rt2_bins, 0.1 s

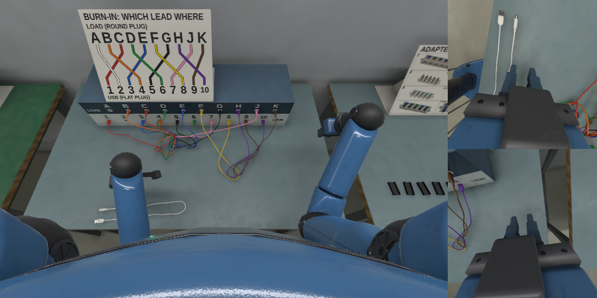R 502 -367 161, 37 0 -93, 0 -100 1, 21. L 304 341 90, -4 37 -93, 99 10 0, 26. Base. Head 0 62. Camera 94 0 803, 47 0 -88, 0 -100 0

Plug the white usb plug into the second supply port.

0 128 128 128 128 128 128 199 128 128 128 128 128 128 184 127 129 128 128 128
